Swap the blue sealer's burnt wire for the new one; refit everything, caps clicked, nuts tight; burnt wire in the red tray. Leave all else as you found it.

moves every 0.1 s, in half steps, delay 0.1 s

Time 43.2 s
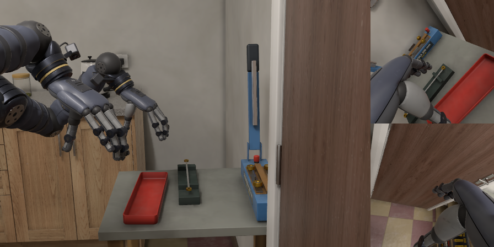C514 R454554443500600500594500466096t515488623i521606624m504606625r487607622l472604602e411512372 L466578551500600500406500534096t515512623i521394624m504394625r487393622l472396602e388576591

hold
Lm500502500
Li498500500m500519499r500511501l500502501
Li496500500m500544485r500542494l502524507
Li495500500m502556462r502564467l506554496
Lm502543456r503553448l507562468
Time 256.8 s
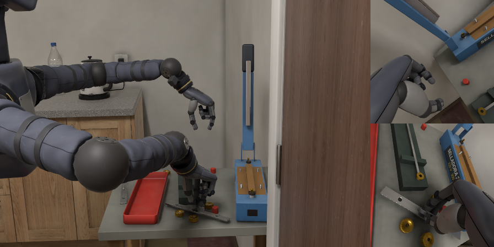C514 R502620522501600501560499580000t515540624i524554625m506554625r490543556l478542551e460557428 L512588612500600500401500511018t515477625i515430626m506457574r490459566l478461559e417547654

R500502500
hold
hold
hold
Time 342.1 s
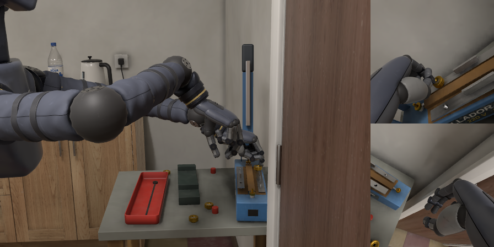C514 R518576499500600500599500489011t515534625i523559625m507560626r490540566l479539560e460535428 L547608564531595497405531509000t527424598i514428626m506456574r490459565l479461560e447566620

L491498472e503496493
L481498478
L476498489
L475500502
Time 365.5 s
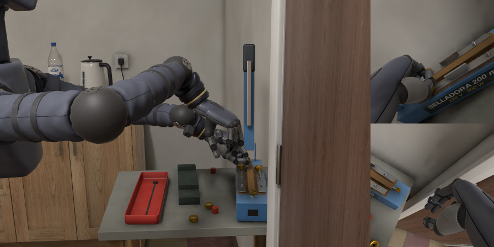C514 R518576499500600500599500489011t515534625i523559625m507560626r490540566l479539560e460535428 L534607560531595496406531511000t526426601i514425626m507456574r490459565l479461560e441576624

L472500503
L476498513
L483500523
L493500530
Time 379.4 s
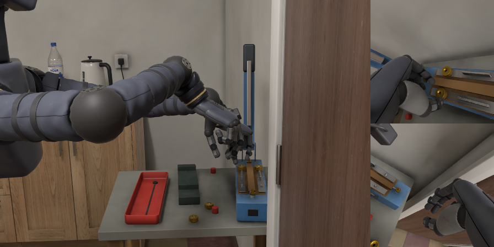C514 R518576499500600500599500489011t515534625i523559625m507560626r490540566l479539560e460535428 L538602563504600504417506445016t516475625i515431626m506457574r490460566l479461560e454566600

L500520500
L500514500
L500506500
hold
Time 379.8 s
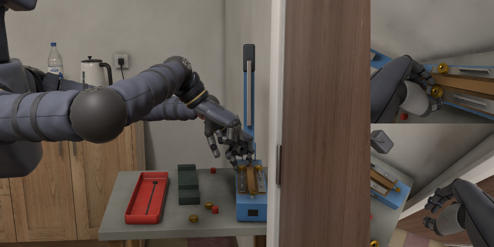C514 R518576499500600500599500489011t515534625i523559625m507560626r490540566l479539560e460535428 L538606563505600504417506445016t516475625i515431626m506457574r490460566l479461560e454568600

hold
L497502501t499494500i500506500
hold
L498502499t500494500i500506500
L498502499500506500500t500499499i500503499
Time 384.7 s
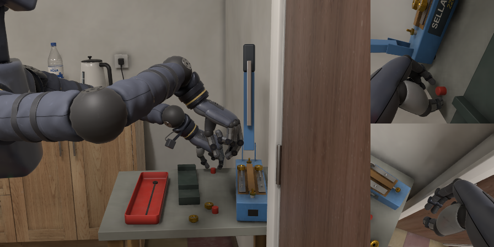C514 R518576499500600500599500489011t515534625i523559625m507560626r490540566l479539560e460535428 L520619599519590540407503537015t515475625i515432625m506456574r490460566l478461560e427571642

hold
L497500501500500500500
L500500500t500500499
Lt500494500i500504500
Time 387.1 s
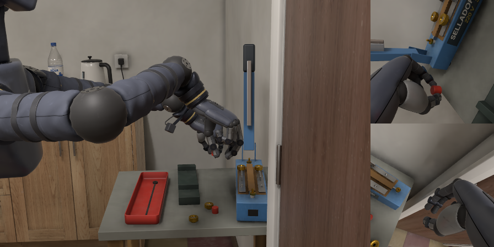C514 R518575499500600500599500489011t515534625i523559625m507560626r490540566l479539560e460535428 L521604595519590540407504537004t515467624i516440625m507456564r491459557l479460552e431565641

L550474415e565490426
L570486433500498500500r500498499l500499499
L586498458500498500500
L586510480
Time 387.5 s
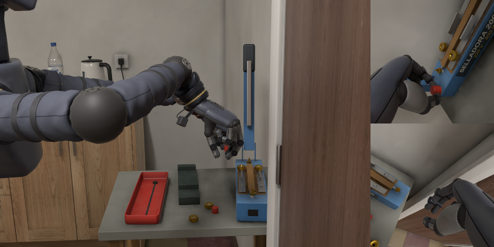C514 R518576499500600500599500489011t515534625i523559625m507560626r490540566l479539560e460535428 L531597578518590540407503536004t515467624i515439625m507455563r490458556l478459551e444562626

L567518498
L541524508
L517516510
L504506506
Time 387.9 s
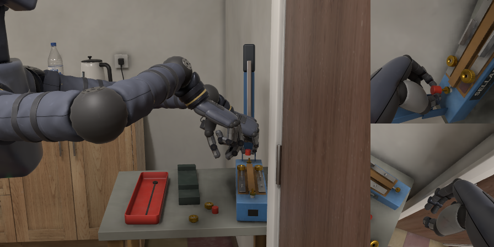C514 R518576499500600500599500489011t515534625i523559625m507560626r490540566l479539560e460535428 L546600576518590540407503536004t515467624i515439625m507455563r490457556l478459551e451562614

hold
hold
hold
L498502499
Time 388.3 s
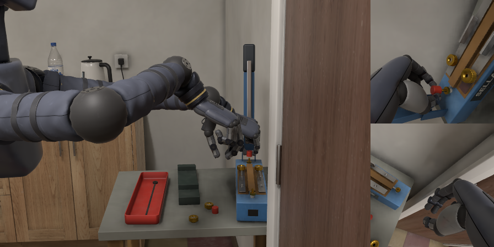C514 R518576499500600500599500489011t515534625i523559625m507560626r490540566l479539560e460535428 L546601577518590540407503536004t515467624i515439625m507455563r490457556l478459551e451562614

hold
hold
L499502502
L500508500
L500510500
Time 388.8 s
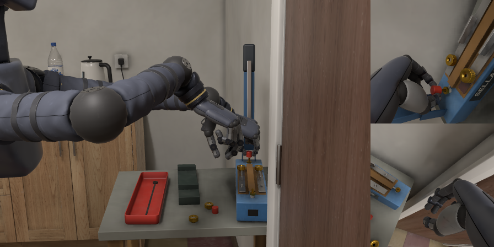C514 R518576499500600500599500489011t515534625i523559625m507560626r490540566l479539560e460535428 L546601577518590540407503536004t515467624i515439625m507455563r490457556l478459551e451563614

L500512500
L500512500
L500512500
hold
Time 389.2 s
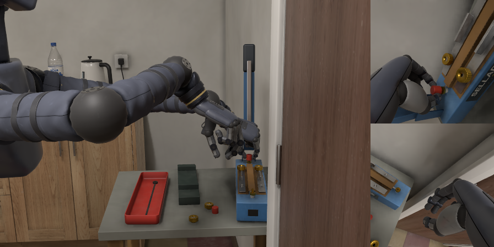C514 R518576499500600500599500489011t515534625i523559625m507560626r490540566l479539560e460535428 L546604577518590540407503536004t515467624i515439625m507455563r490457556l478459551e450564614

hold
hold
L498502499t502480493i504522491m500501501r500501501l500500501
L498504499t504466484i507534481m500501502r500501502
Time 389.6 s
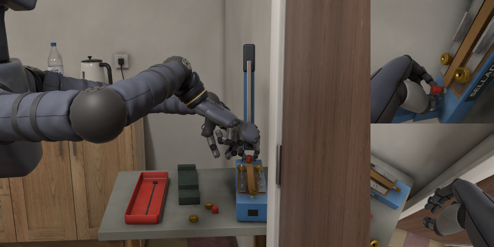C514 R518576499500600500599500489011t515534625i523559625m507560626r490540566l479539560e460535428 L546605577519590540407503536004t515467624i515439625m507455563r490457556l478459551e450564614

L499506502t506459478i509540475m500500501r500500501
L499508502
L499510502m500499499
L498512504r500500499l501500499
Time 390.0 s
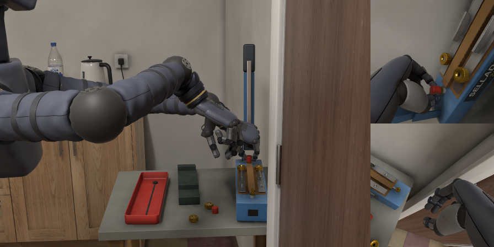C514 R518576499500600500599500489011t515534625i523559625m507560626r490540566l479539560e460535428 L546605577519590540407504536002t514465623i516441625m507456564r490457557l478459552e450565614

L498516504
L498518504
L500520504
L499522506
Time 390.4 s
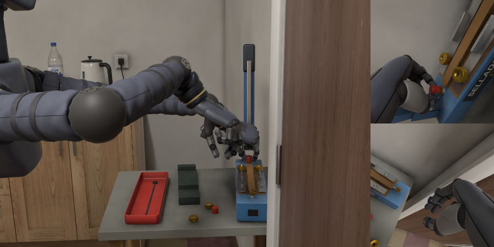C514 R518575499500600500599500489011t515534625i523559625m507560626r490540566l479539560e460535428 L546606577519590540407504536002t513464623i516440625m507455563r490457556l478459551e450565614

hold
hold
L500514504t511463479i510541474
L501508503
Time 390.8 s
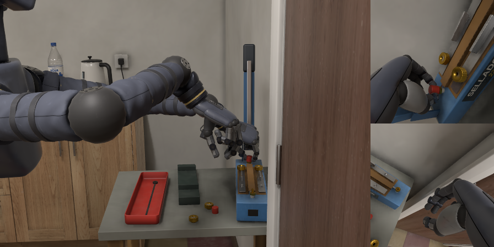C514 R518575499500600500599500489011t515534625i523559625m507560626r490540566l479539560e460535427 L546606577520590540407505536001t511463623i516439625m507455563r490457556l478459551e450565614

L504502502
L502498501
L502496501i509540475
L501494498
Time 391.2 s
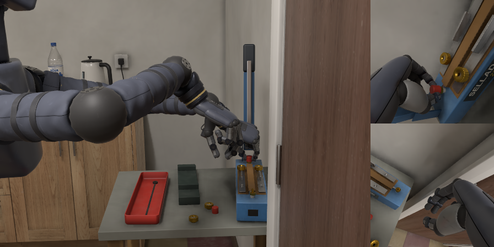C514 R518576499500600500599500489011t515534625i523559625m507560626r490540566l479539560e460535428 L546605577519590540407504536002t516464623i516440625m507455563r490457556l478459551e450565614

hold
hold
hold
L501498498
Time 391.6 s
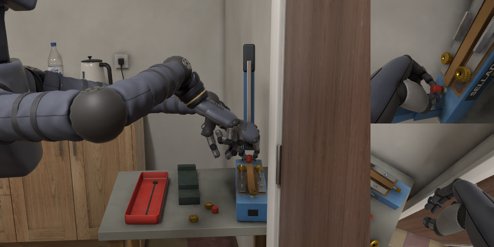C514 R518575499500600500599500489011t515534625i523559625m507560626r490540566l479539560e460535428 L546605577518590540407503536002t518464623i516440625m507455563r490457556l478459551e450565614

Lt502470486i507532484
Lt500489496i502512496
Lt500501500i500499500
Lt500502500i500498500
Lt500502500i500497500
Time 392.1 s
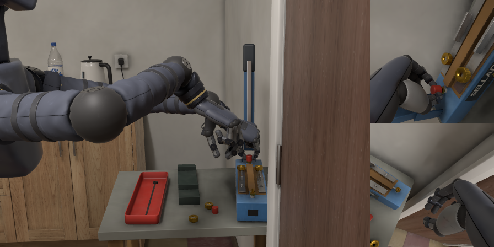C514 R518576499500600500599500489011t515534625i523559625m507560626r490540566l479539560e460535428 L546604577518590540407503536005t518467624i515439625m507455563r490457556l478459551e450564614

Lt501503500i500496500
Lt499507500i500494500m500502503r500500503l500500503
Lt498507500m500501503r500501504l500501503
Lt497504500i499498500m500502508r500502507l501502506
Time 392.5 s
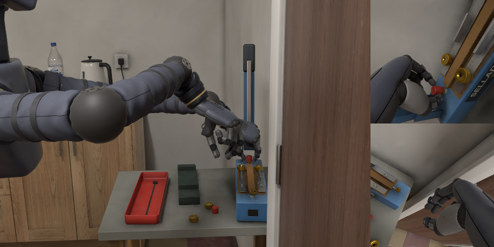C514 R518576499500600500599500489011t515534625i523559625m507560626r490540566l479539560e460535427 L546604577519590540407503536012t518472624i516433625m507456565r490457557l478459552e450564614

Lm500501507r500501504l500501504
Lm500500506r499499504l500500503
Lm499499503r500500502l500500502
L500498500r500500502e501492503
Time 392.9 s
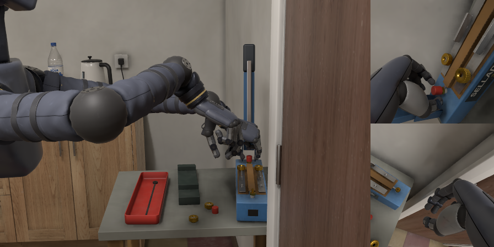C514 R518576499500600500599500489011t515534625i523559625m507560626r490540566l479539560e460535427 L546604577519590540407503536015t515474624i515432625m507457572r490458563l478460557e450564614

L500484500m500500502l500500502
L499470502502500501500r500501501l500500501
L500466500506500505500r500501501l500500501
L503470499511500510500r500501501
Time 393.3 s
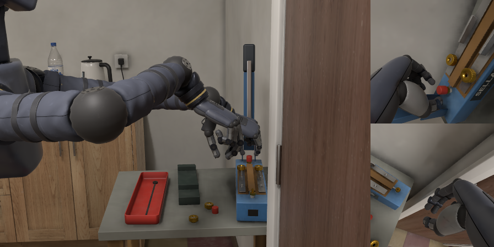C514 R518576499500600500599500489011t515534625i523559625m507560626r490540566l479539560e460535428 L546601577518590540407503536015t515474624i515432625m506457574r490459565l478460559e451562614

L503480497
L501494498503500503500r500500501
hold
hold
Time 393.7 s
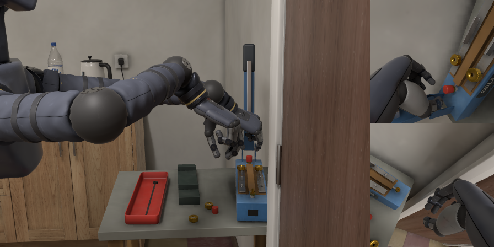C514 R518576499500600500599500489011t515534625i523559625m507560626r490540566l479539560e460535428 L547597577514588545407496536015t515474624i515432625m507457574r490460566l478460559e453559611

Lt500500501i500499500
Lt515493501i500492501m499498504r500500501
Lt538477493i499462497m498489532r499500517l501501507
Lt550457477i507439484m495446551r496473548l497492531
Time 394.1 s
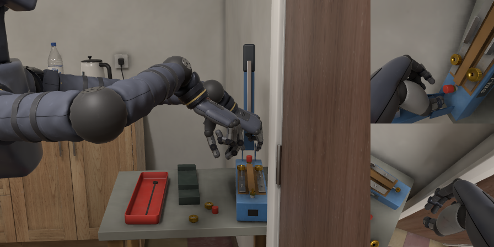C514 R518576499500600500599500489011t515534625i523559625m507560626r490540566l479539560e460535428 L547597577514588545407496536015t523472625i515427626m506456577r490460567l478460559e453558611

Lt538443462i509442476m496402530r493422547l487458544
Lt505440455i510463478m500401496r493402517l479424524
Li507484487r496423488l482428499
Lt489484488i504493493m502486491l492462489
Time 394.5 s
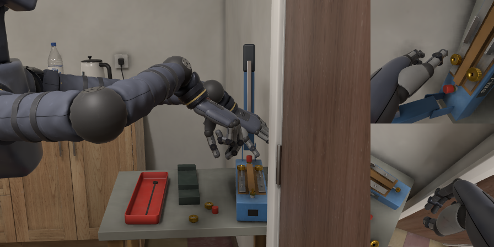C514 R518576499500600500599500489011t515534625i523559625m507560626r490540566l479539560e460535428 L547597577514588545407496536031t569407581i524363604m503358612r483378615l462407604e453558611

Lt497500502i498508507m500504503r500490492l499490493
Lt498515511i491537524m499543519r501519512l500505503
Lt488528513i490572527m500588502r503567515l507536512
Lt475540508i495581515m502594466r506595483l516569494
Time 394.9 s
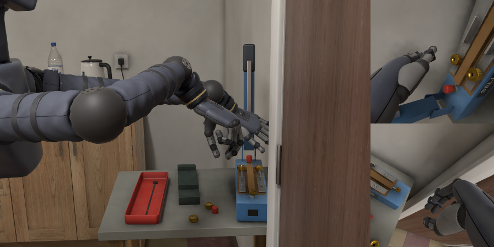C514 R518576499500600500599500489011t515534625i523559625m507560626r490540566l479539560e460535428 L547597577514588545407496536012t558405583i520380617m503376621r483370610l459388594e453559611

Lt468544495i499554503m503561451r506577451l517568467
Lt475532492i501524497m502520465r504536450l507541457
Lt486519496l505511473
Lt494504497i501504499m500501495r501500493l504500490
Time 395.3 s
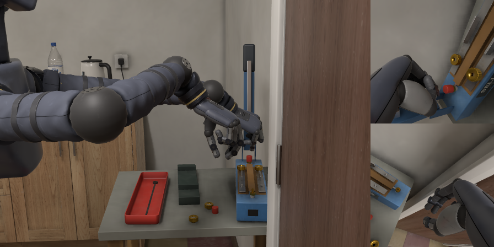C514 R518576499500600500599500489011t515534625i523559625m507560626r490540566l479539560e460535428 L547597577514588545407497536000t526452583i516446626m506456578r490460570l476462566e453558611

Lt497502498r500500498l501500496
L499506502i501504499
L499514502i500503499
L500516500
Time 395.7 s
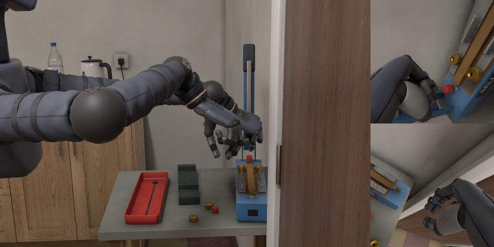C514 R518576499500600500599500489011t515534625i523559625m507560626r490540566l479539560e460535428 L546598577514588545407496536000t521455580i517451625m506457574r490460566l477462560e453559611

L500514500
L498514499
L497514501
L497514501
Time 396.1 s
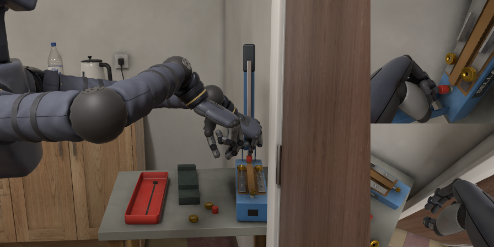C514 R518576499500600500599500489011t515534625i523559625m507560626r490540566l479539560e460535428 L547601577514588545407497536000t521455580i517452624m506457574r490460566l477462559e452560611

L497520503
L497526503
L497532503
L496536505
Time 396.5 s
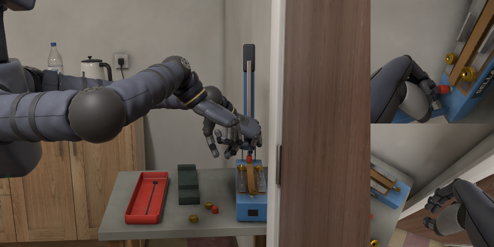C514 R518575499500600500599500489011t515534625i523559625m507560626r490540566l479539560e460535428 L546601577516588545407498536000t521455580i517452625m506457574r490460566l477462559e452561611

L496538505500500504500
hold
L495538506
Li500502499
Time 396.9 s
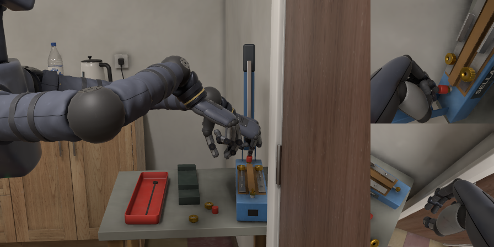C514 R518575499500600500599500489011t515534625i523559625m507560626r490540566l479539560e460535428 L546601577517588545407499536000t521455580i517451625m506457574r490460566l477462559e452562612

L496538505
L498538504
Li500501500
L498538504i501503499
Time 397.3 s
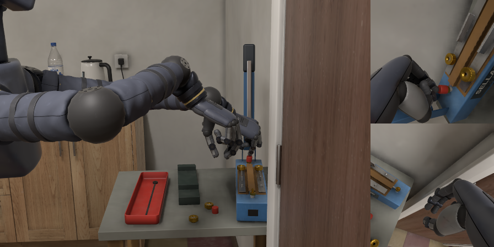C514 R518575499500600500599500489011t515534625i523559625m507560626r490540566l479539560e460535428 L546601577517588545407499536000t521455580i517451625m506457574r490460566l477462559e452562612

L499538506i500501500
Li501503499
L498538508
L496538509
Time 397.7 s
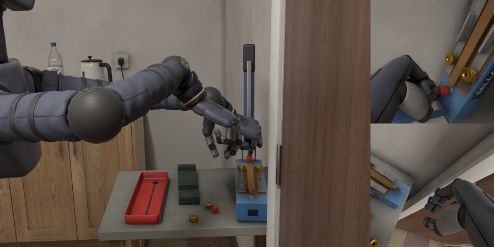C514 R518575499500600500599500489011t515534625i523559625m507560626r490540566l479539560e460535428 L547601577517588545407499536000t521455580i517452625m506457574r490460566l477462559e452562611

L493538510
L491538509
L492538507
L494538504
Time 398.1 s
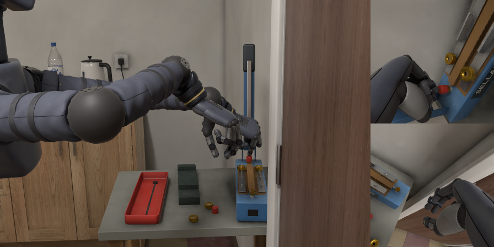C514 R518575498500600500599500489011t515534625i523559625m507560626r490540566l479539560e460535427 L546601577517588545407500536000t521455580i517451625m506457574r490460566l477462559e452562612

L495538502
L497538501i501504499
L500538500
L502538501
L501536503
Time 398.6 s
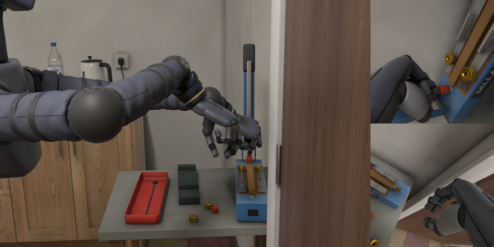C514 R518575499500600500599500489011t515534625i523559625m507560626r490540566l479539560e460535428 L547601577517588545407499536000t521456580i517453624m506457574r490460566l477462559e452562611

L499536506
L496536509
L495532506
L494528504
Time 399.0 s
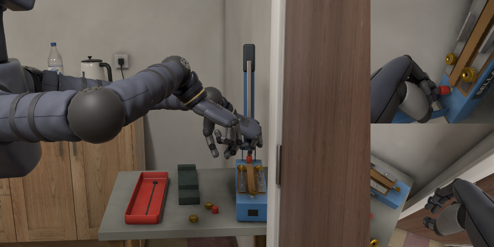C514 R518575498500600500599500489011t515534625i523559625m507560626r490540566l479539560e460535428 L547601577517588545407499536000t521456580i518454624m506457574r490460566l477462559e452562611

L495520502i501500500
L497514501i500499500
L500506500
L498498499
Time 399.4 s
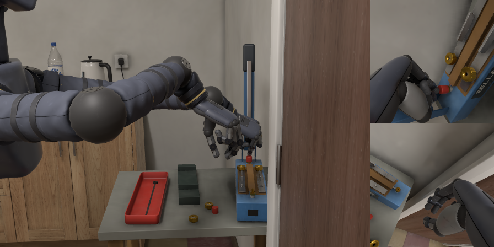C514 R518575499500600500599500489011t515534625i523559625m507560626r490540566l479539560e460535428 L547601577515588545407498536000t521456580i518453624m506457574r490460566l477462559e452561611

L498490499i500501500
L500484500
L500482500i500498501e501484503
L500484500
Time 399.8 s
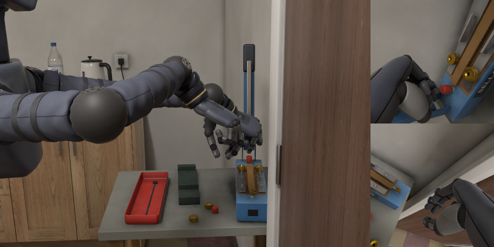C514 R518575499500600500599500489011t515534625i523559625m507560626r490540566l479539560e460535428 L546599577514588545407497536000t521456580i518454624m506457574r490460566l477462559e452560611

L500490500
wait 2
Ri500501501
Rt500495501i500507502m499496497
Rt500481502i499522503m498486485
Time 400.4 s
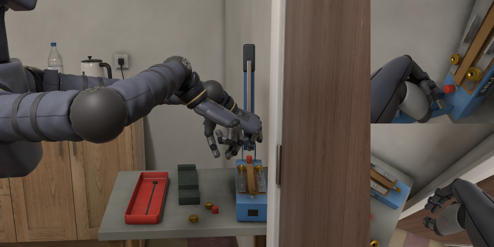C514 R518575499500600500599500489011t515534625i524560625m507560626r490540566l479539560e460535428 L546597577514588545407497536000t521456580i518453624m506457574r490460566l477462559e453558611

Rt500466501i495536500m499482467
Rt500461498i495537497m501489458
Rt500470496i494526495m501498466
Ri495512497m501501481
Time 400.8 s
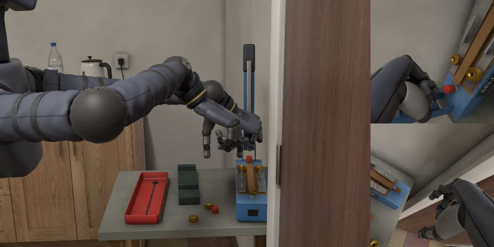C514 R518576499500600500599500489049t515504626i520594627m506542594r490540566l479539560e460535428 L546597577514588545407497536000t521456580i518453624m506457574r490460566l477462559e453558611

hold
hold
Rm500500499
hold
hold
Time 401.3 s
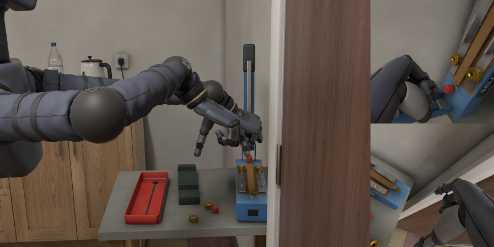C514 R518576499500600500599500489072t515488623i515606624m506544574r490540566l479539560e460535428 L546597577514588545407497536000t521456580i518453624m506457574r490460566l477462559e453558611

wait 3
R491512505t500507502i500494502 L495478502
R482526511t500516502i500484502 L483460503
R475536517499500497500t500516501 L452464509498500499500
R470544521t500512500i500489500 L424480522493496501500
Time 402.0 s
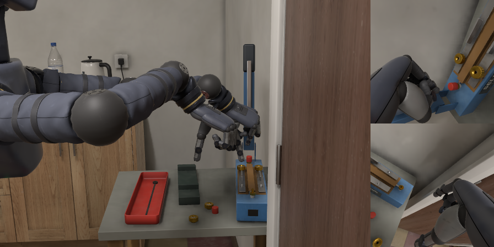C514 R516579500500600500599500489056t515498625i515595626m506544574r490540566l479539560e461536428 L544592577514588545407497536000t521456580i518453624m506457574r490460566l477462559e452557613

R463550527t500509499i500492499 L424488555478488505500
R461556528501500498500t500513500i500490500 L441490585461480508500e441510589
R461560528499500497500t500514500i500489500 L458492600451474510500e437508583
R461562526t500512500i500488500 L472492599451474510500
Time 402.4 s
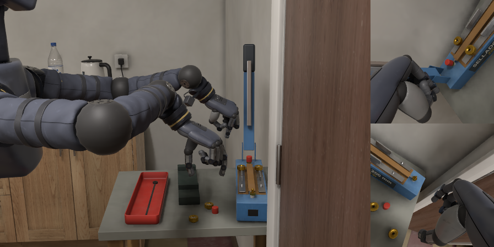C514 R508591506502600500599498489036t515512624i515582626m506544574r490540566l479539560e462541429 L529589590507596527403500526000t521456580i518453624m506457574r490460566l477462559e442559631

R468564521501500498500t500505500i500493500 L481494579461480508500
R475564515t501511498i501486498m500500499r500500499l500500499 L487496556471486504500
R482560509t500499500i500497500m499500500r499500500l500500501 L494498528485492504500
R489554506t500502500i500498500m500500501l500500501
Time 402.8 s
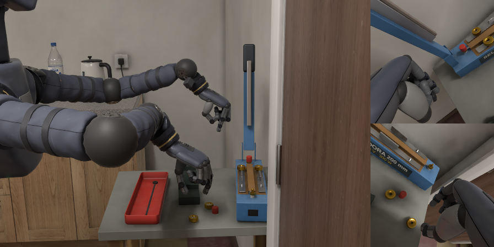C514 R502603510503600500599497489022t515521624i515572625m506544574r490540566l479539559e464548433 L525588604501600502401501513000t521456580i518453624m506457574r490460566l477462559e431561642

R496546505t501516497i502484496m500500499r500500499l500500499
R499536502t500501500i499501500m501500500r501500500l500500499
R500520500
Rm500500501r500500501l500500501
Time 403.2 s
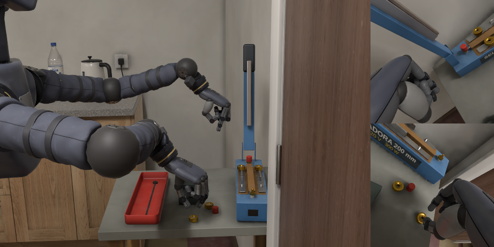C514 R501614511503600500599497489008t515530623i516563624m507544574r490540566l479539559e464553434 L525588605500600500401500512000t521456580i518453624m506457574r490460566l477462559e431561642

Rt500496501
Ri500501500
hold
hold
L500502500
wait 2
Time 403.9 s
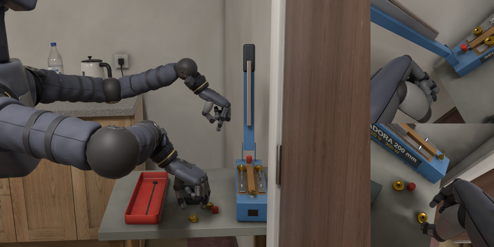C514 R501614511503600500599497489019t515523624i515570625m506544574r490540566l478539560e464553434 L525588605500600500401500512000t521456580i518453624m506457574r490460566l477462559e431561642

hold
R498518499
R496536498
R498538499498500499500
